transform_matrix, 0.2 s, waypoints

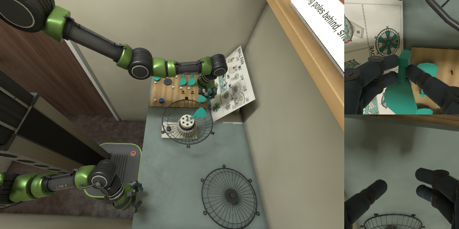R 375 -240 107, 34 6 -94, -20 98 -1, 34, tips 0 -26 146, 12 25 146, -12 25 147. L 723 285 160, 33 -1 -94, -93 14 -33, 6, tips 0 13 145, 12 -11 147, -12 -10 147. Base. Camera 521 -272 877, -1 51 -86, 100 3 0
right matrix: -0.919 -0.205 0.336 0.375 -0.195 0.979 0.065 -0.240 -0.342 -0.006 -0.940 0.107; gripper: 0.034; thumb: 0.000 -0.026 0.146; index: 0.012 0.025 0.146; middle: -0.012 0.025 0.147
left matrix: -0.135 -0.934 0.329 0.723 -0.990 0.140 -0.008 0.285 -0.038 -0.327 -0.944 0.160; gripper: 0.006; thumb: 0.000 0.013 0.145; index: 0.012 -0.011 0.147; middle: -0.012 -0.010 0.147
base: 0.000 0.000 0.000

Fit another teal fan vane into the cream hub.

right thumb: 0.000 -0.027 0.145
left matrix: -0.512 -0.810 0.285 0.723 -0.853 0.517 -0.063 0.262 -0.096 -0.275 -0.957 0.181; gripper: 0.000; thumb: 0.000 0.002 0.141; index: 0.012 -0.001 0.143; middle: -0.012 -0.003 0.143
